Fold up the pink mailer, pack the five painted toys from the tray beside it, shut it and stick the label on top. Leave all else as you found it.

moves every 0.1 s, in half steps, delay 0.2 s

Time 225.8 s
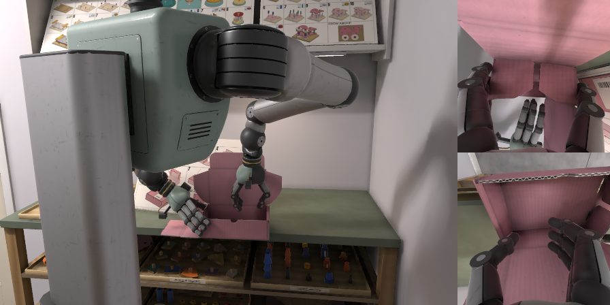C514 R509621535497599514401496509046t500467645i523531647m500531647r477531647e555521471 L477626535576564494508500600126t500579643i523428648m500426646r477424646e367526544

R501546503
R500532500
R501526498
R504526498 Li500502500
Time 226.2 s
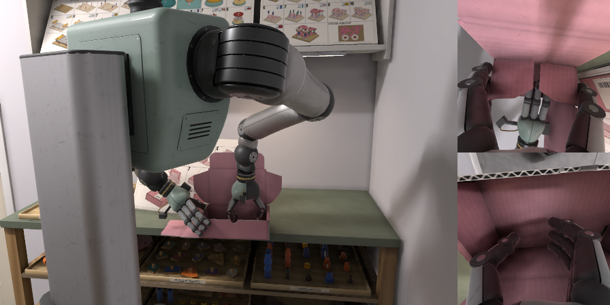C514 R509631536499599512400498509046t500467645i523531646m500531647r477531647e548527473 L477626535576564494508500600126t500579642i523428648m500425646r477424646e367526544

Li500501500
Li500500499
R505526496i500502503 Li500499500m500500499
Lt500496502r500501500
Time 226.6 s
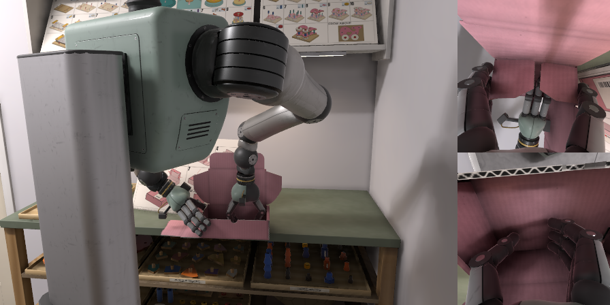C514 R508631536499599511400498509047t500467644i523530645m500531647r477531647e547528474 L477626534577564494508500600126t500580642i523429648m500426647r477425646e367526544

Ri500503504
Lm500499500
hold
Rt500501501i500504504 Lt500496502
hold
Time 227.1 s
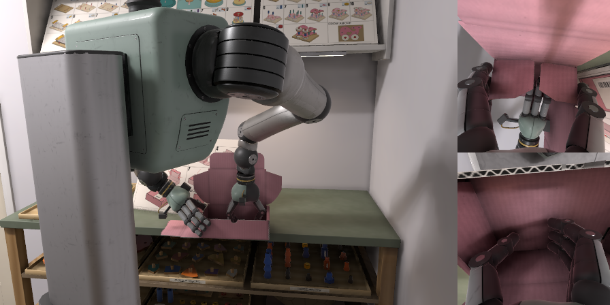C514 R508631536499599511400498509047t500467644i523530645m500531647r477531647e547528474 L477626534576564494508500600126t500579642i523428648m500425646r477425646e367526544

hold
Rt500501501i500505504 Lr500500501
hold
Ri500506504
Lr500501500
Ri500506504 Lr500502500
hold
Ri500507504
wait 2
Ri500508504 Li500501500m500502501r500502500
Lt500498501i500496498m500498499r500497499
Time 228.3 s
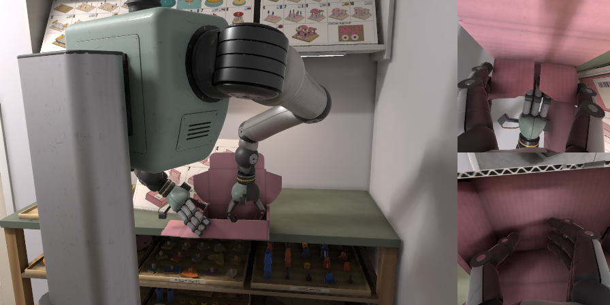C514 R509631536498599511400497509046t500467645i523530646m500531647r477531647e548528474 L477626534576564494508500600126t500579642i523428648m500426646r477425646e367526544

Lt500500499i500491495m500493496r500491495
Ri500509504 Lt500503497i500487492m500489493r500487492
Lt500507495i500487491m500487492r500488492
Lt500507495m500491494
Ri500509504 Lt500507495i500494496
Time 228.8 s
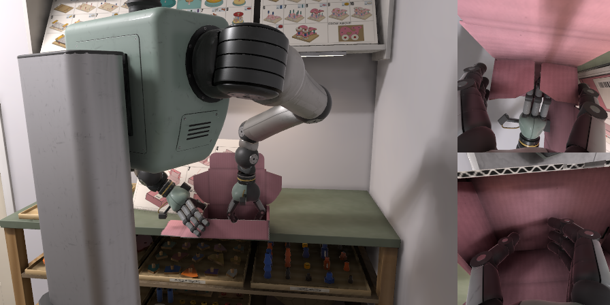C514 R509631536498599511400497509046t500468645i523530646m500531647r477531647e548528474 L477626534576564494508500600126t500583639i523415640m500415640r477413638e367526544

Lt500506497r500499499
Ri500510504
hold
L495498501
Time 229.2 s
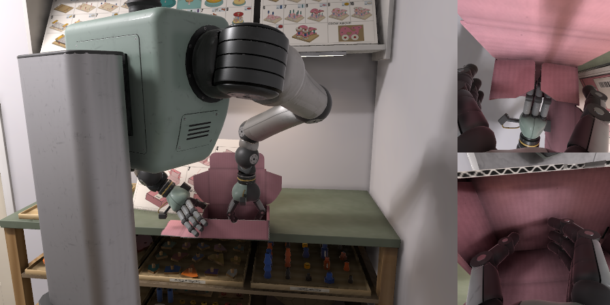C514 R509631536498599511400497509046t500468645i523530646m500531647r477531647e548528474 L477626534576564494508500600126t500590636i523411637m500411637r477411637e367526544

L466486503
Ri500511504 L434474503500502500500
Rt500499500 L418470501
L415472499500502504500
L407478493502502517500
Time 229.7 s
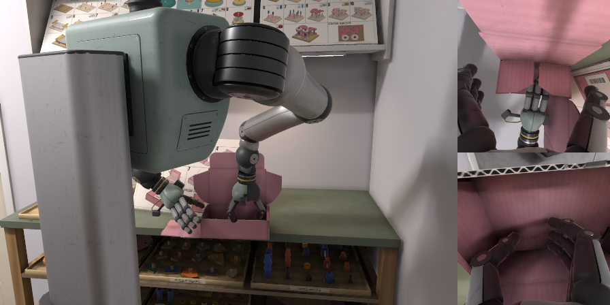C514 R509631536498599511400497509046t500468645i523530646m500531647r477531647e548528474 L464621535576564493509500600126t500590635i523411637m500411637r477411637e357519539

L411484483502502524500
Ri500512504 L443490486501500519500
hold
L502500501
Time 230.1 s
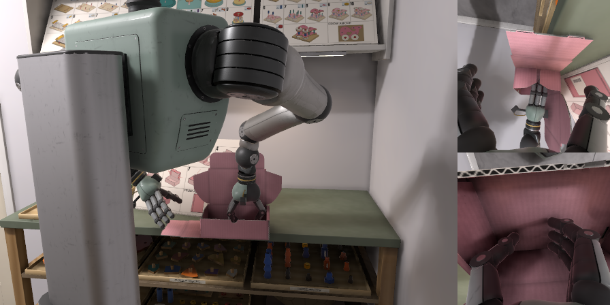C514 R509631536497599511400496509046t500467645i523530647m500531647r477531647e548528474 L446618533567574494510500600126t500590635i523411637m500411637r477411637e347508529

Ri500513504
hold
hold
Rt500499501 L502502501
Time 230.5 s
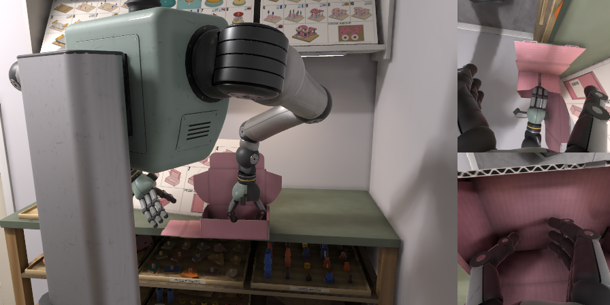C514 R509631536497599511400496509046t500468645i523530647m500531647r477531647e548528474 L446618533567574493510500600126t500590635i523411637m500411637r477411637e347508529

Ri500513503
Ri500514503
hold
Rt500498501
hold
R503516495504500500500t500503500i500500502m500496500r500496500
